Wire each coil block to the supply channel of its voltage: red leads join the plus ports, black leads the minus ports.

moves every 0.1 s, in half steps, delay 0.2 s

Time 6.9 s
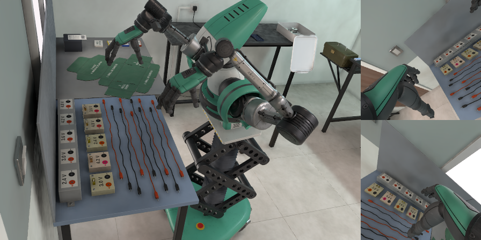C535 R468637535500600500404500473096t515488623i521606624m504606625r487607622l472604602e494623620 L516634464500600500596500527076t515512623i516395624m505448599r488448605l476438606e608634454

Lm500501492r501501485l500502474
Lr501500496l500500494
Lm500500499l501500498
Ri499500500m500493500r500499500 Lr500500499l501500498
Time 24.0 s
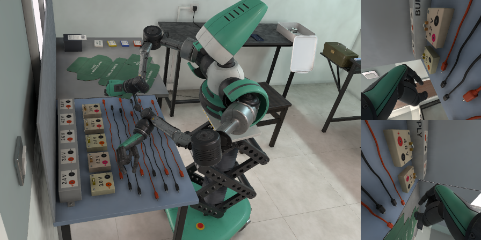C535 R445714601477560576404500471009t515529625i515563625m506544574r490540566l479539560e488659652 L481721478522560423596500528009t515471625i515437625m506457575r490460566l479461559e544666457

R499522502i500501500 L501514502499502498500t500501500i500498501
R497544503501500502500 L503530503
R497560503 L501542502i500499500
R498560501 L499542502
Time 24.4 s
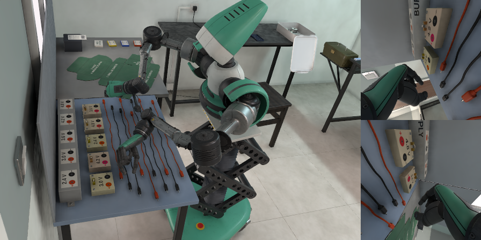C535 R445719601477560576404500471010t515529625i515564625m506544574r490540566l479539560e487661651 L482724478522560423596499527010t515471624i515435626m506457575r490460566l479461559e543668457

R500554500 L500538500
R502542501 L502530501500502500500
R502524501 L502518501
hold
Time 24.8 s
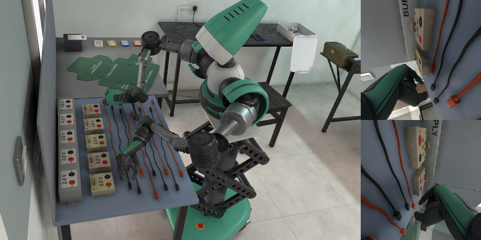C535 R445730602477560577404499471010t515529625i515564625m506544574r490540566l479539560e486666649 L482731478522560423596499527010t515471624i516436625m506457575r490460566l479461559e543671458

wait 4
R500498500
hold
R500498500
hold
hold
R502510501e497498495 L502512501
R502522499 L502524499
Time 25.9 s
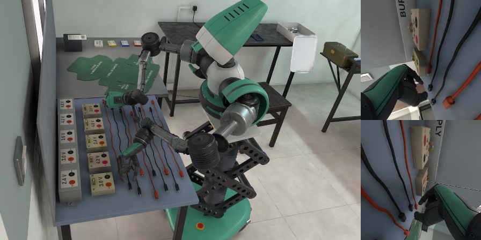C535 R445731602476560577404499471010t515529625i515564625m506544574r490540566l479539560e486667649 L482732479522560423596499526010t515471624i516436625m506457575r490460566l479461559e543672458

R502526499 L502526499e495506505
R500520500t500503500i500499500 L500520500t500497500i500502500
R500512500t500506500i500497501 L499512502t500494500i500504500
R500506500 L502508501i500504500
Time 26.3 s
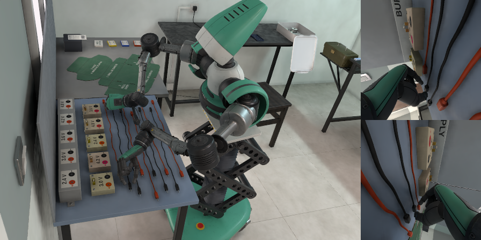C535 R445734601476560577404499471010t515529625i515564625m506544574r490540566l479539560e486668648 L482736478522560423596499526010t515471624i516436625m506457575r490460566l479461559e542673459

R500502500t500505500i500495500 Lt500495500i500504500
R502502501t500505500i501493500 Lt499495500i500504500
Rt500505500i501493500 Lt500495500i500505500
Rt501503498i501495498 L500500500t500498499i500502499
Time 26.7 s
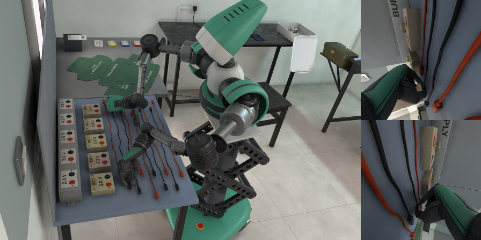C535 R445736601476560577404499471002t515535625i515560626m506543574r490540566l479539560e486668647 L482738478522560423596499526002t515466625i516440625m506457575r490460566l479461559e542673459

Rt501507497i501491496m500500498r500500498l500500498 Lt501494497i501507497m500500498r500500498l500500499
Rt502512495i502488494m500500497r500500497l501500497 Lt502490496i502510496m500500497r500500497l501500497
R500500500i502489496m500500497 Lm500500497
Rm500500497r500500497l501501497 Lt501492498i501507498m500500497r500500497l501499497
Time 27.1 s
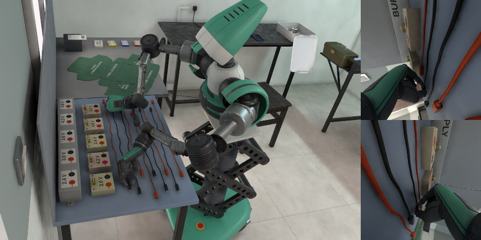C535 R445736602476560577404499471000t515535624i516558626m506544573r490540565l479539559e486668647 L482738478522560423596499526000t515464624i516441625m506456574r490460565l479461559e542673459

Rm500500497r500500497 Lm500500497r500500497
R500486500496502501500m500500497l500500498 L500486500504498501500m500500497r500500497l500500498
R498462501487504501500m500500497r500500497l500500498 L500462500511498505500m500500497r500500497l500500498
R497436503477508502500 L496434501520496510500
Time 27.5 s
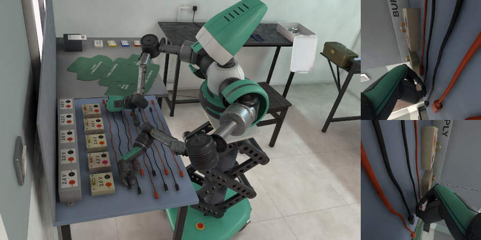C535 R445736602476560577404499471000t515536624i516558625m506544569r490540561l479540555e486668648 L482738478522560423596499526000t515464624i516441625m506456570r490460561l479460555e542673459

R497420503468510501500m500500497r500501497l500501498 L490416507527496514500m500500497r500499497l500499498
R493412502464512502500e522464548 L479406515533494516500e524462482
R489406503464514502500m500500497l500501498e525464545 L469402522535494516500i502508497m500500497l500499498e511462491
R485406502464514502500t502511497r499501498e526470541 L456402529533492516500t501492497m500500497r499499499e496466501
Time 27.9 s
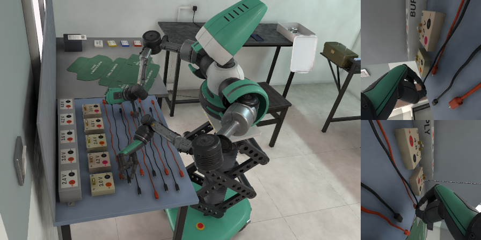C535 R445724601480572566403494477000t515537624i516558625m506544566r490540558l479540553e490663657 L480725480519572433596502529000t515464624i516441625m506456567r491460558l479459553e548667454

R483410501464514502500e524476538 L446406536533492516500t501491497i501509497e485472508
R480418503464512502500m500501498r500501499l500501499e524478534 L440416543533494516500m500499498r499499499l500499499
R480432503462512502500 L434428548533494516500r500499499
R479448502462514502500r500502499 L432446549532494518500r500498499
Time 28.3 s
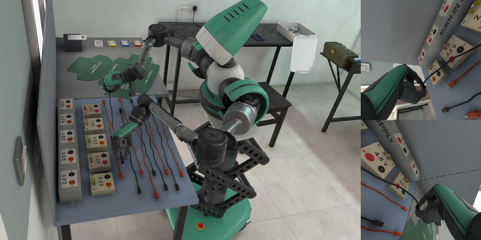C535 R442706601484587547401487489000t515536624i516558625m506544564r490541556l478541551e494657664 L471706487513588454593505535000t515464624i516441625m506456563r490459557l478459551e545661456

R479468502462514502500 L430466549534494518500
R479484502462512502500 L430484549534494518500t501490497i502510497
R480494503462512504500 L430494549534494518500
R480498503462514504500 L430498549532494518500
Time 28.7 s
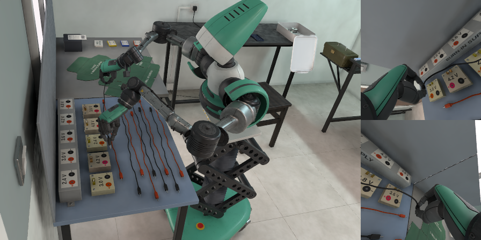C535 R438697600486596524401485502000t515537624i516559625m506545562r490543556l478542551e498657670 L456697498504597476591506541001t515464624i516441625m506455563r490457556l478458551e538661461

R481498501462514502500 L430500549532492518500
R481500501462512502500 L430500549534492518500e471512529
R480500503462512504500 L432502549534494518500e473512528
R482504503462512504500 L432504547534494518500
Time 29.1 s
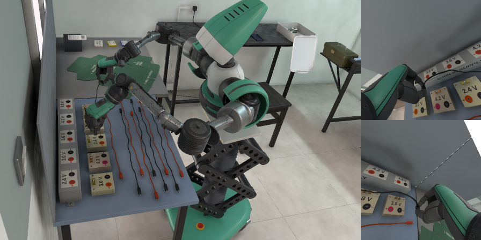C535 R433696600485599499402485515000t515537624i516559626m506545562r490543555l478542551e502660674 L441696509494600499588506547000t515464624i516442625m506455563r490457556l478458551e531664468

R483508501462514502500 L430508549534494518500
R483520501462514502500e523506521 L433516545534492518500
R483530501462512502500 L438524543532492518500
R487540502462512504500 L446530535532492518500
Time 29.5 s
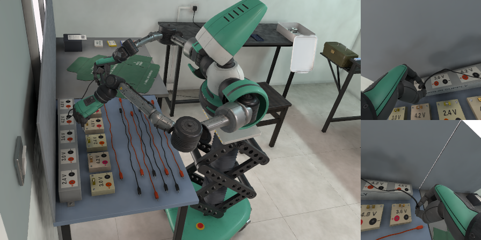C535 R430698599482595475404489527000t515537624i516559626m506545562r490543555l478542551e507662679 L427697520482596523585504552000t515464624i516442625m506455563r490457556l478458551e526668474

R489552503464514502500 L456538529532494518500
R493562502468512501500 L469546520529494517500
R495570503475508501500 L480552513523494513500
R499568502483504501500 L488552507514496508500
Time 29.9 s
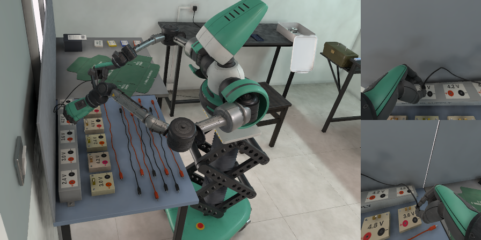C535 R426706599477585453408496538000t515537624i516559626m506545562r490543555l478542551e511665682 L416703528471586542583500556000t515464624i516442625m506455563r490457556l478458551e525676478

R500560500 L495544503
R502542501 L499530502501500502500
R502520501
R500504500
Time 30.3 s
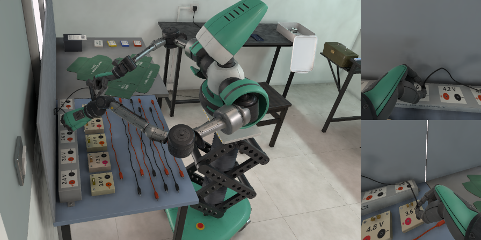C535 R426719599475580445409499540000t515537624i516559626m506545562r490543555l478542551e511669682 L414713529466580549581499558000t515464624i516442625m506455563r490457556l478458551e526682479

hold
Lt502490497
hold
R503502503 L502500499
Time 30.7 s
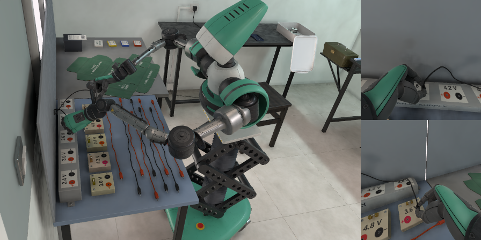C535 R426721599475580446409499540000t515537624i516559626m506545562r490543555l478542551e511669682 L414714529465580549581499558000t515464624i516442625m506455563r490457556l478458551e526682479

R507504506
hold
R502502501 L500502500
R500504500 L500504500
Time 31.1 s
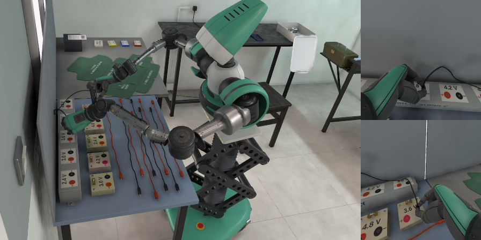C535 R427722600475580446409499540000t515537624i516559626m506545562r490543555l478542551e512669683 L414714529465580549581499558000t515464624i516442625m506455563r490457556l478458551e526682479

R500508500 L500508500
R500512500 L502512501
R502514501 L502514501
R502510501 L500510500e499498498
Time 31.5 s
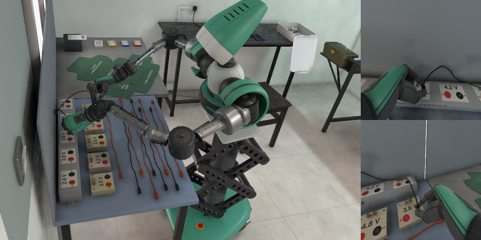C535 R426723600475580446409499540000t515537624i516559626m506545562r490543555l478542551e512670682 L414715529465580549581499558000t515464624i516442625m506455563r490457556l478458551e526683479

hold
hold
hold
hold
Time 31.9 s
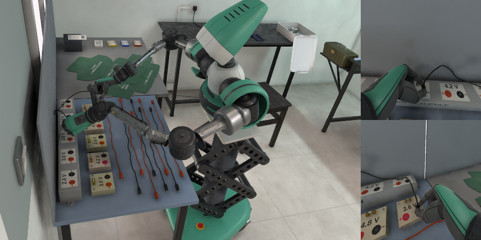C535 R427724600475580445409499540000t516537624i516559626m506545562r490543555l478542551e512670682 L414716529465580549581500558000t516464624i517442625m506455563r490457556l478458551e526682478

R500506500 L500506500
R498508499t502520493i503480492m500500502r500499501l501499501 Lt502481493i502519492m500500501r500501501l501501501
R499510498t504531485i506469484 L500508500t504470486i505530485
R501512498t504535482i507465481m500500501r500500501 L500512500t504466482i507533481
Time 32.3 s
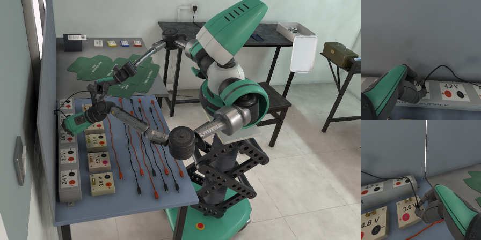C535 R427724600475580445409499540000t516537624i516558625m506545563r490543556l478542551e512670682 L414716529465580549581500558000t516463624i516442625m507455563r490457556l478458551e526682478

R500516500i508465480l500501500 L500516500t504466482i507533481r500499500
R500522500i508464480m500500499r500501499e495498496 L498522499r500499499l500499499
R499524498 L498524499m500500499
R499528498 L500528500t504467483i507534481
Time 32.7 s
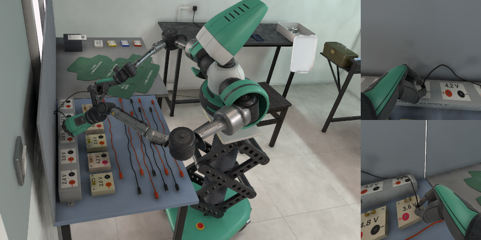C535 R426725600474580445409498540000t517538624i516558625m506545564r490543557l478542551e511670682 L414717529465580549581500558000t516462624i516442625m507455563r490457557l479459551e526683478

R498532499 L498532499
R498534499 L498534499
hold
R497514495
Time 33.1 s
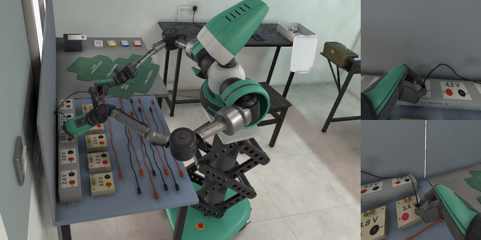C535 R427728600474580445409498541000t519539624i516558625m506545563r490543556l478542551e511671682 L414719529464579550581501558000t517462624i516442625m507455562r490457556l478458551e526684479

hold
hold
R497506497 L498516499
R497502497 L498510499
R499498498 L498502499
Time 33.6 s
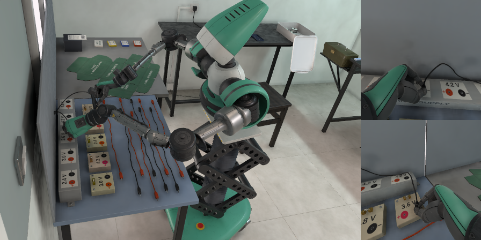C535 R427729600474580445409498541000t519538624i516558625m506545563r490543556l478542551e511671682 L414719529464579550581501558000t518462624i516442625m507455562r490457556l478458551e527684478

R499496498 L498496499
L498496499
Lt504466482i507533481
hold
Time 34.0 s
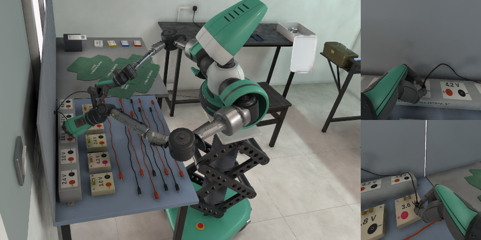C535 R426728600475580446409499540000t519538624i516558625m506545563r490543556l478542551e511671682 L414719529465580549581500558000t517463624i516442625m507455562r490457556l478458551e526684479

hold
R501498498t500519492i503481492 Lt501481493i503518493
Rt501500500i500499500 L500500500t500501500i500501500
Rt500499500i500501500 Li500499500
